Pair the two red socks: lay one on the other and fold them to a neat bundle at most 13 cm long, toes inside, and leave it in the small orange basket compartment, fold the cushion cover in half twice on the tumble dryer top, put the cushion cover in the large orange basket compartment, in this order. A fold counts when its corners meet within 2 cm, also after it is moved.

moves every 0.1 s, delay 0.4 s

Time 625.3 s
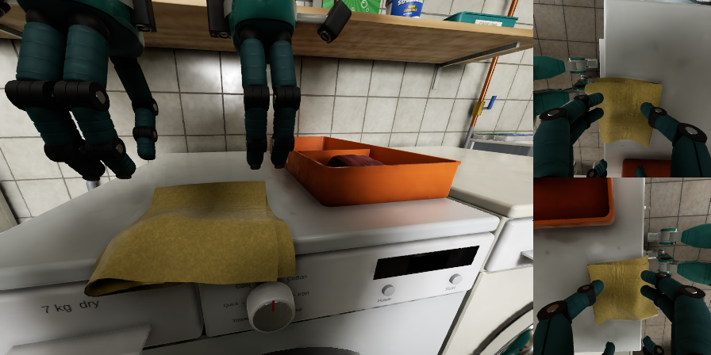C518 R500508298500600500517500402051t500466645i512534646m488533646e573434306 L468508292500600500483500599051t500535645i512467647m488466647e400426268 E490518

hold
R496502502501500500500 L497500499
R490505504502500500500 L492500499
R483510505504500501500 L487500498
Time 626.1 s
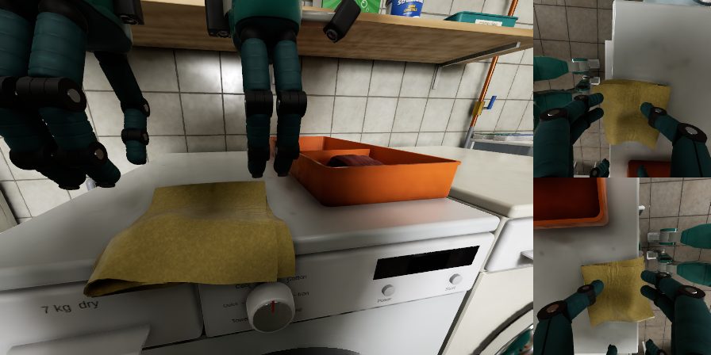C518 R498510297500600502517502402051t500466645i512534646m488533646e569435307 L466509290500600500483500599051t500535645i512467647m488466647e396427266 E490518

R495514502
R499513501501500500500 L499500500
R501513500
R503510500 L500500500
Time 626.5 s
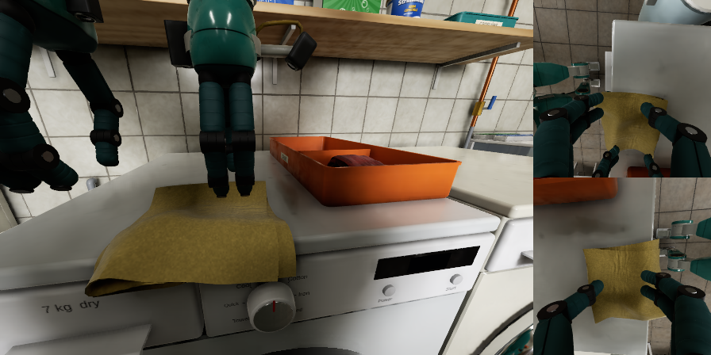C518 R489516300499600509518509402051t500466645i512534646m488533646e560437309 L459509289500600500483500599051t500535645i512467647m488466647e391428262 E490518

R506505501
R508501502
R508500501
R508500501
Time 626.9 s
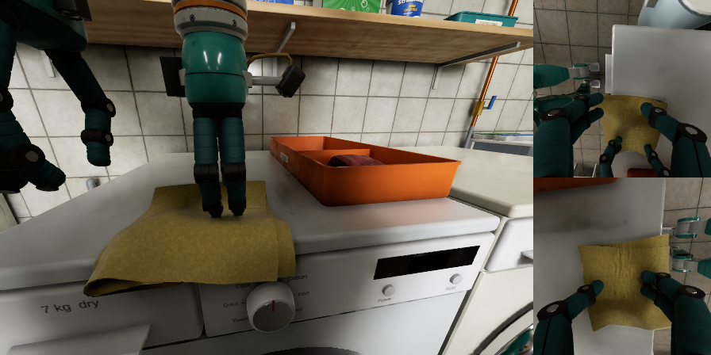C518 R488522300499599510517510402051t500466645i512534646m488533646e559440310 L458509288500600500483500599051t500535645i512467647m488466647e391428262 E490518

R508500501
R508498501
R507493501
R505487501
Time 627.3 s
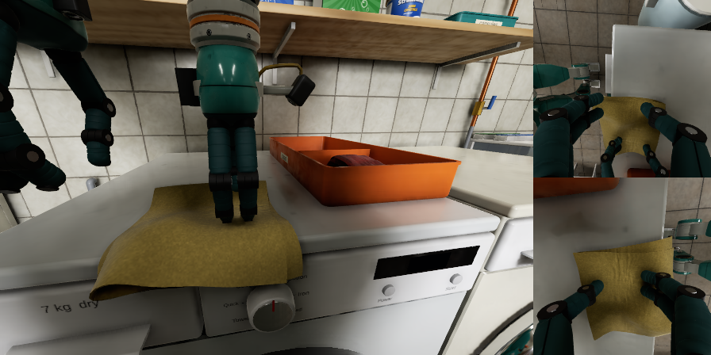C518 R491523300498599510518510402051t500466645i512534646m488533646e562440310 L458509288500600500483500599051t500535645i512467647m488466647e391428262 E490518

R503483501e507487495
R502483500
R503484500
R502488500
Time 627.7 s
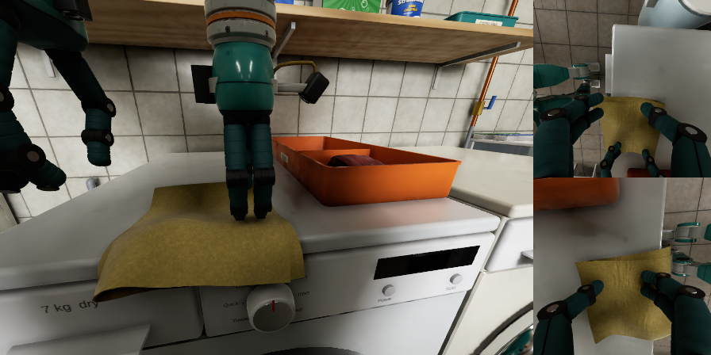C518 R495521301499599510517510402051t500466645i512534646m488533646e566438309 L458509288500600500483500599051t500535645i512467647m488466647e391428262 E490518

hold
hold
hold
R495503499 L498504503502500501500
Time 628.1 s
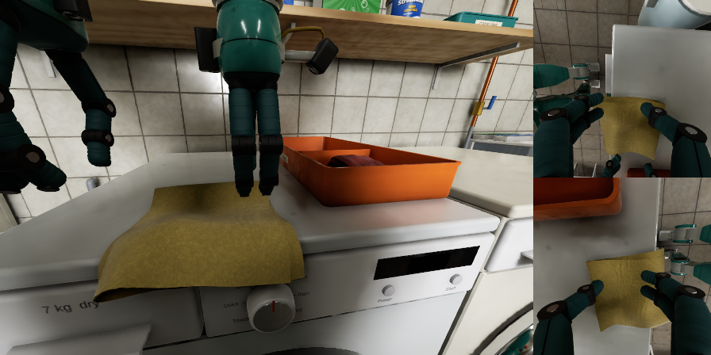C518 R496514301498599510517511402051t500466645i512534646m488533646e568434307 L458509288500600500483500599051t500535645i512467647m488466647e391428262 E490518

R489505498 L495508505504500501500
R483507498 L493513507506500501500e498502499
R481509497 L492514508506500501500e496501498
R485511498 L494511506505500501500
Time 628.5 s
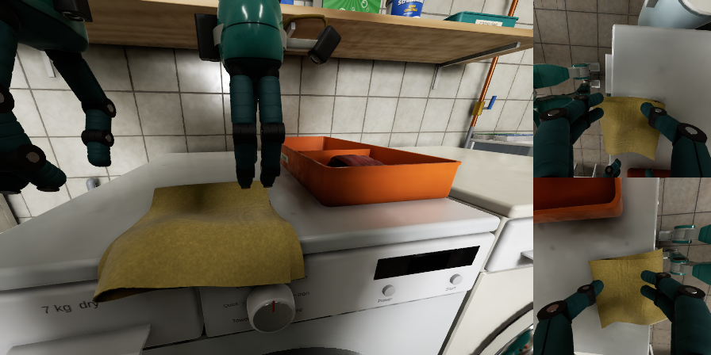C518 R496513301499599510517511402051t500466645i512534646m488533646e567434307 L458509289500600500483500599051t500535645i512467647m488466647e391428262 E490518

R491513499 L496506504
R497514499 L498503502501500500500
R500513499
R503509500
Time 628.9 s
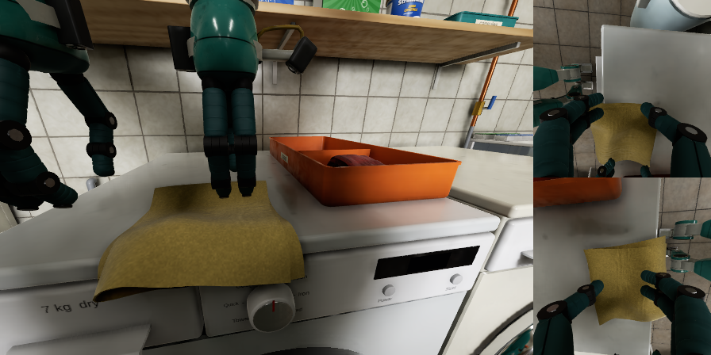C518 R489517300499599510518510402051t500466645i512534646m488533646e559437309 L455514292498600508483492598051t500535645i512467647m488466647e390429262 E490518

R506504501
R509501502
R510501502
R510500502
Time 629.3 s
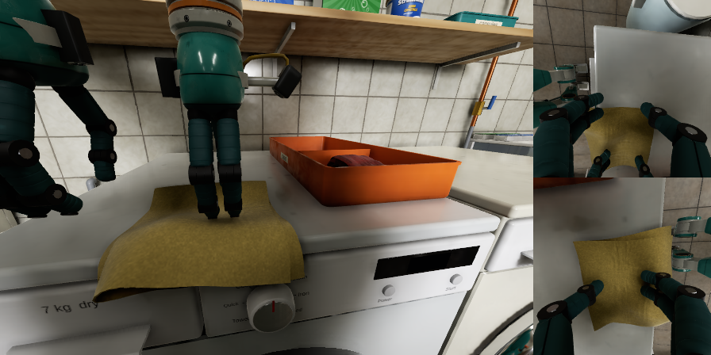C518 R487522300499599510517510402051t500466645i512534646m488533646e558440310 L454516293498599510483490598051t500535645i512467647m488466647e390430261 E490518

R510500502
R509499502e509495498
R509496501
R509491501
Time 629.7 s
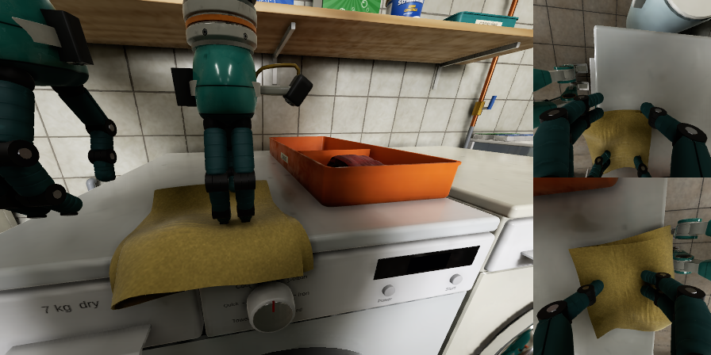C518 R491523300498599510518510402051t500466645i512534646m488533646e562440310 L454515293498599510483490598051t500535645i512467647m488466647e389430261 E490518

R510487502
R514485503
R520485503
R525490504
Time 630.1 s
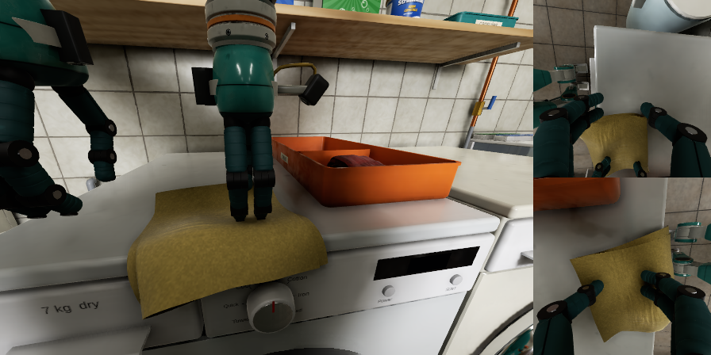C518 R495522301499599510517510402051t500466645i512534646m488533646e566438309 L454516293498599510483490598051t500535645i512467647m488466647e390430261 E490518

R526496504
R524501504
R519502504
R510502502
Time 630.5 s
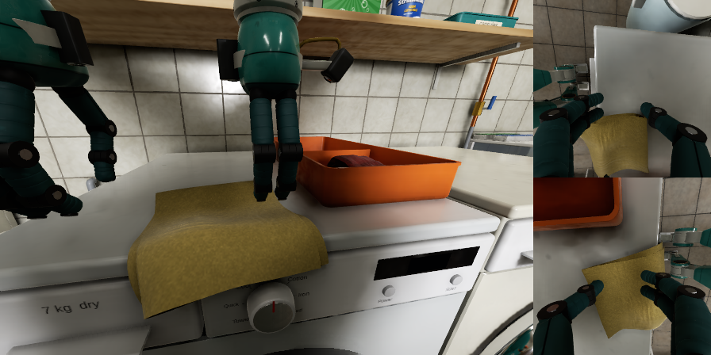C518 R502515302498599511517511402051t500466645i512534646m488533646e577436306 L454516293498599510483490598051t500535645i512467647m488466647e390430261 E490518

hold
R500500500
hold
R499500500 L502500500
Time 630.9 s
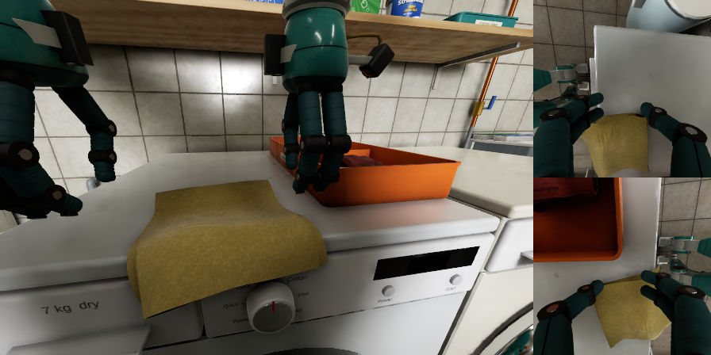C518 R512516304498599510517510402051t500466645i512534646m488533646e585437304 L454516293498599510483490598051t500535645i512467647m488466647e389430261 E490518

R495499502501499501500e496497500 L508499503501499500500
R489498504502498501500e492494501 L516498508502497500500
R483497507503497501500e485495503 L526498513504496501500
R479497508504496501500e481499505 L533498516505495501500
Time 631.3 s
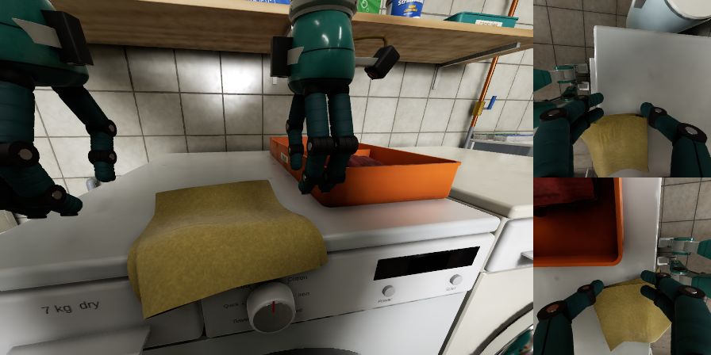C518 R512516304499599510518510402051t500466645i512534646m488533646e585437304 L454516293498599510483490598051t500535645i512467647m488466647e390430262 E490518

R480499508505495501500 L533500515504496501500
R483503507504496501500 L527504512503497501500
R489510504502498501500 L516510507502498500500
R496517501501499500500 L506517503501499500500
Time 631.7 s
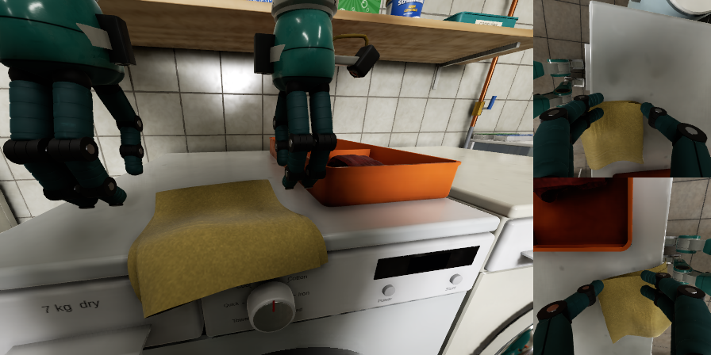C518 R505514307497599515522515404051t500466645i512534646m488533646e579435305 L465515298496599515478484596051t500535645i512467647m488466647e400428270 E490518

R499518501 L501518501
R500515500 L500515500
R500511500 L500511500
R500507500 L499507500
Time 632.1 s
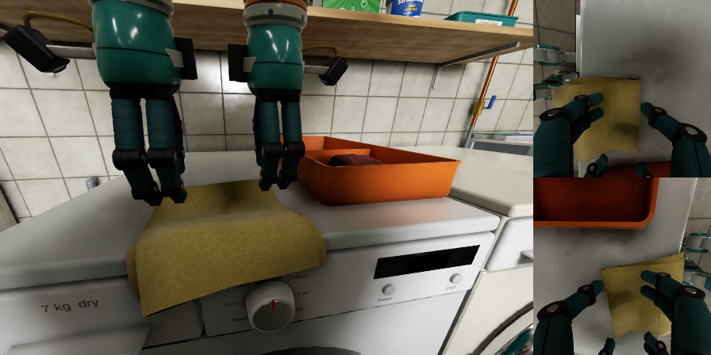C518 R500518309495598518526519405051t500466645i512534646m488533646e574437307 L473519302495598518475481595051t500535645i512467647m488466647e409429277 E490518

R500503500 L499503500
L500501500
Lm500501500e502498500
Rt500501500
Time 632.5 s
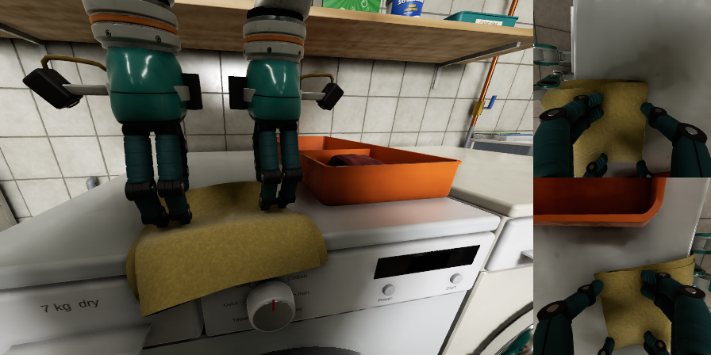C518 R500523309495598518526519405051t500465645i512534646m488533646e573440309 L473524302495598518475481595051t500535645i512467647m488466647e409432278 E490518

hold
hold
R500501500
Ri500499500m500500501
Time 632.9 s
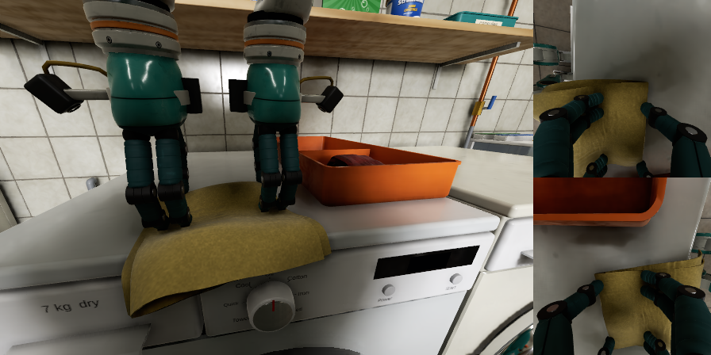C518 R500524309495598518526519405051t500465645i512533646m488533646e573440309 L473524302495598518475481595051t500535645i512467647m488467647e410432278 E490518

hold
hold
hold
hold
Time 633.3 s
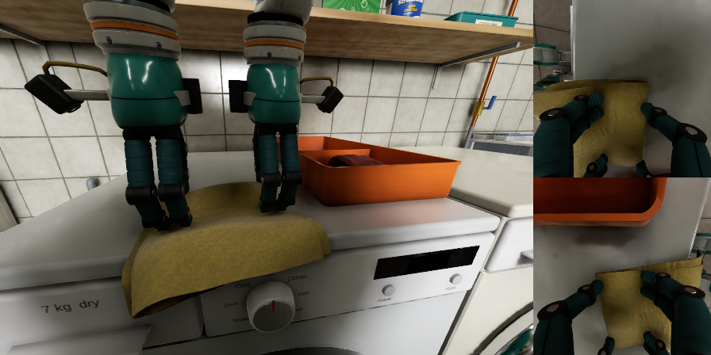C518 R500524309495598518526519405050t500466645i512533646m488533646e573440309 L473524302495598518475481595051t500535645i512467647m488467647e410432278 E490518

hold
hold
hold
Rm500501500
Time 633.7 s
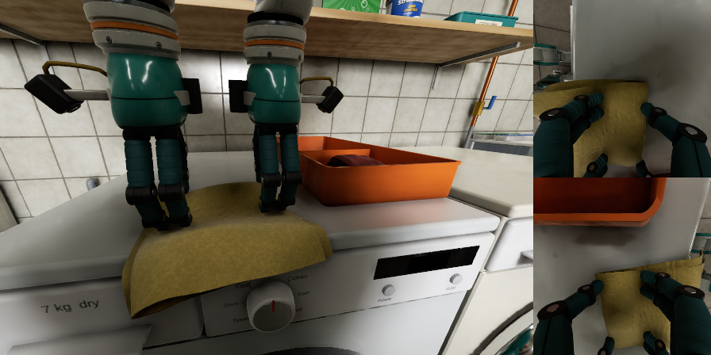C518 R500524309495598518526519405050t500466645i512533647m488533647e573440309 L473524302495598518475481595051t500535645i512467647m488467647e410432278 E490518

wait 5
Rm500501500
Rt500501501
R500501501 L499501501
R499502501500501500500 L498502502500501500500
R497503503500503500500t500501500 L496502505500503500500
R495503504500505500500 L494502509500505500500
R493502505500506500500i500500501 L492502511501506500500i500501500
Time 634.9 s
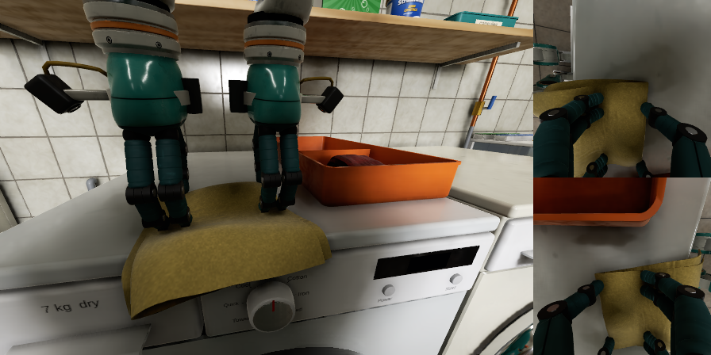C518 R500524309495598518526519405050t500466646i512533647m488533646e573440309 L473524302495598518475481595051t500535645i512467647m488467647e410432278 E490518

R493502506500507500500 L491502512501506500500
R493502506501507500500t500501499i500501501 L491502512500506500500
R493502506501506500500m500501501 L492502512500506500500
R493500506501506500500i500501500 L493499511501506500500
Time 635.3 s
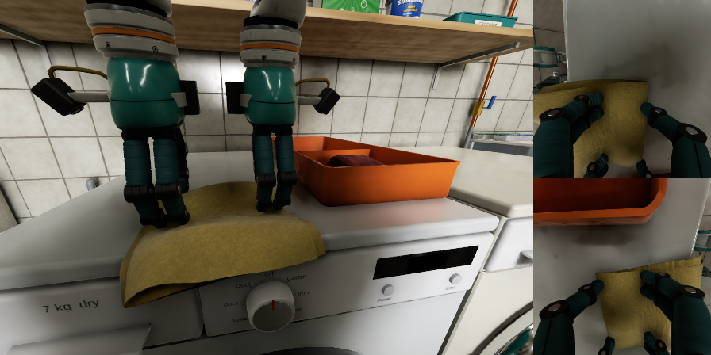C518 R499524310496598518521519404049t500466646i512533646m488533646e570441309 L471524304496598518480481596051t500535645i512467647m488467647e407433278 E490518

R495496504500505500500 L494495509501505500500
R496489503t500499500e497491497 L496489506e498493495
R498482501 L499482502
R501479497499500500500 L501479496499500500500
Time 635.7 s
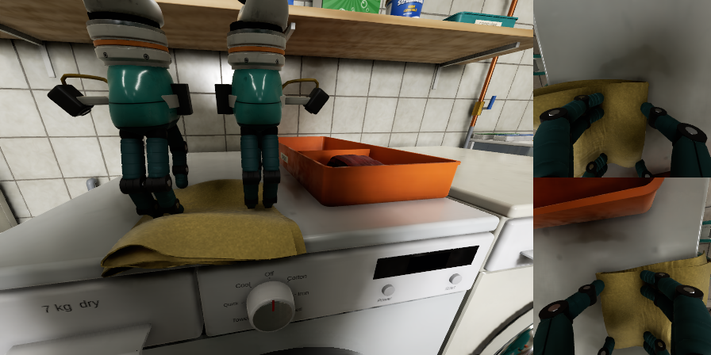C518 R496524312498598519511519402049t500467645i512533647m488533646e567441310 L468524309498598519489481598050t500535645i512467647m488467646e404435276 E490518

R504481491497499500500m500499499 L501481488496499500500
R508484484494497499500 L502484480493497500500
R511487476491495499500 L504488471491495499500
R512490474490495499500 L504490468490495499500
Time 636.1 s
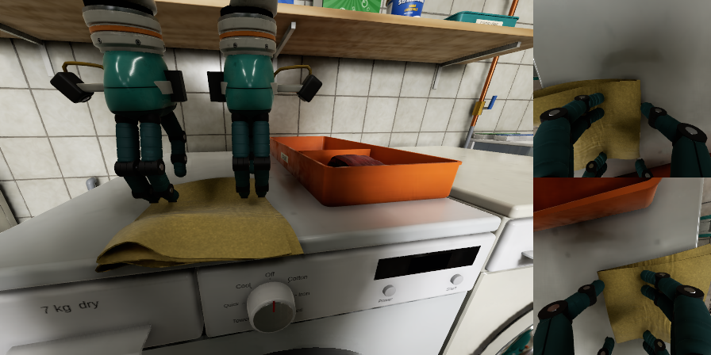C518 R495518313499598518508518402050t500466645i512533647m488534647e567437308 L467519311499598519492481598050t500535645i512467647m488467647e402431273 E490518

R511492476490495499500 L503491470490496499500e499494495
R508494484493497499500 L502494479493497499500e500494496
L501498491
R500500499
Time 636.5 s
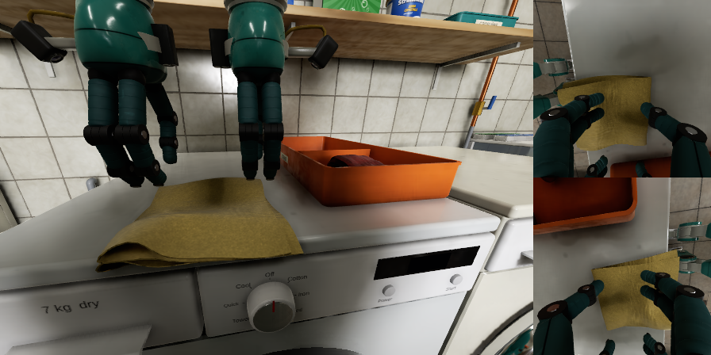C518 R499511304499600508513508401050t500466645i512533647m488533646e573435307 L468512300499600508487492599050t500534645i512467647m488467647e401428271 E490518

hold
L500500500
R500500499501499500500t500491500i500508499m500509500 L501500499t500508500i500491500m500491500
R500501496502499500500t500483500i500516499m500517500 L502501497502500500500t500516500i500483500m500483500
